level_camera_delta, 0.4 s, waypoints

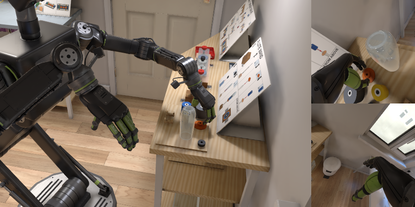R -90 517 579, 0 100 0, 91 0 -42, 96, tips 15 -12 123, 21 106 124, 4 106 125, -13 107 122, -28 104 102. L 208 775 971, -2 100 1, -78 -2 62, 35, tips 15 -22 124, 24 -71 125, 6 -72 125, -10 -40 66, -21 -39 60. Base. Camera 1623, 2 59 81, 100 -3 0

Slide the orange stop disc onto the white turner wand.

R500500500500500500500 L500520501500500500501t500501500i500500500m500499500r500500499l500500500 B500500500
